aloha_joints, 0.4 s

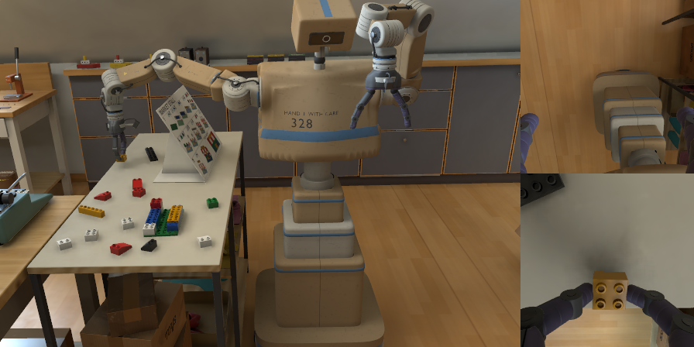R joints 56 125 -100 58 -63 39 34, -93 -754 45, 0 0 -100, 100 -5 0, 25, tips 0 -19 145, 0 23 146. L joints 155 -1 -129 77 -73 68 -114, 388 128 292, 0 0 -100, 0 -100 0, 126, tips 0 75 146, 0 -74 147. Torso joints 373. Base. Camera 1656 -171 666, -93 -2 -38, -1 100 -3
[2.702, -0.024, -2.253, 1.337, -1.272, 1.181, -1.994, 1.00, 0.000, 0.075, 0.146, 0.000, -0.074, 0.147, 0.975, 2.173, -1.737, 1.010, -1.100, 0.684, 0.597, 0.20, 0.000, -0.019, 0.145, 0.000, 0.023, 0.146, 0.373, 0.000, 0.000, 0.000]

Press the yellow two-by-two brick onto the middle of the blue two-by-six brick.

[2.701, -0.022, -2.250, 1.339, -1.273, 1.179, -1.991, 1.00, 0.000, 0.075, 0.146, 0.000, -0.074, 0.147, 0.622, 2.282, -1.213, 1.302, -1.219, 0.704, 0.541, 0.08, 0.000, 0.004, 0.135, 0.000, -0.012, 0.130, 0.373, 0.000, 0.000, 0.000]
